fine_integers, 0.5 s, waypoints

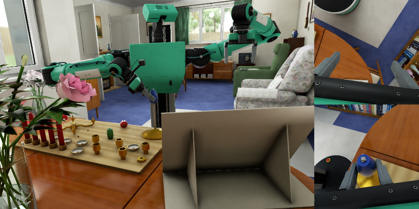R 448 2 195, -14 69 -71, 98 20 0, 38. L 352 406 344, 0 0 -100, 0 100 0, 110. Base. Camera 1427 134 427, -96 -11 -26, -10 99 -5
44808,232,19541,-15569,-19016,-6434,3819,35220,40631,34377,2,-31397,29,11000,0,0,0

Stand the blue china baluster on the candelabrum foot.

44747,153,10928,-15584,-19041,-6427,2895,35218,40629,34379,4,-31395,35,11000,1,0,-1
